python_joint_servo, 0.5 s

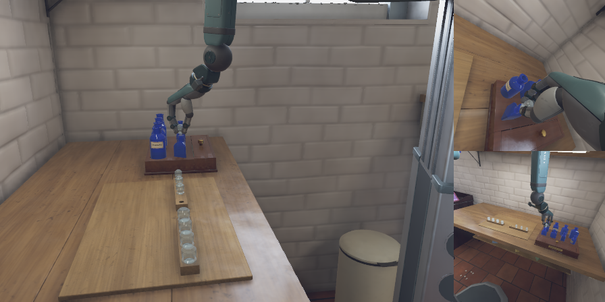R joints 15 76 99 -34 -2, 572 -124 924, 3 -3 -100, 97 -23 4, 6, tips 16 35 124, 24 56 125, 5 56 125. Torso joints 947. Camera 145 840 1159, 28 -92 -28, -96 -29 0
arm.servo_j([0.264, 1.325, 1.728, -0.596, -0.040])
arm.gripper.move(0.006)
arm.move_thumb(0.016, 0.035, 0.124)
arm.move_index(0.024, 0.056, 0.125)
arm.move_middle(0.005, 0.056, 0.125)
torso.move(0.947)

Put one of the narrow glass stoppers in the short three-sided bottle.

arm.servo_j([0.263, 1.392, 1.665, -0.591, -0.040])
arm.gripper.move(0.000)
arm.move_thumb(0.021, 0.073, 0.104)
arm.move_index(0.020, 0.036, 0.116)
arm.move_middle(0.004, 0.037, 0.114)
torso.move(0.946)
